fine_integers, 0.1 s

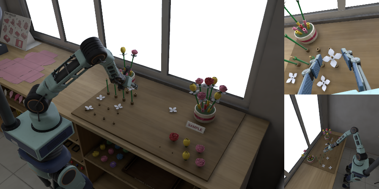R 607 -84 163, 68 16 -72, 24 -97 1, 62. Base. Camera -507 -971 1152, 65 47 -60, 56 -83 -3
60729,-8417,16309,-28184,-3485,-11459,6247,0,0,0

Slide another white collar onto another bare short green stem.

60722,-8418,16316,-28185,-3483,-11456,7565,-23,-21,0
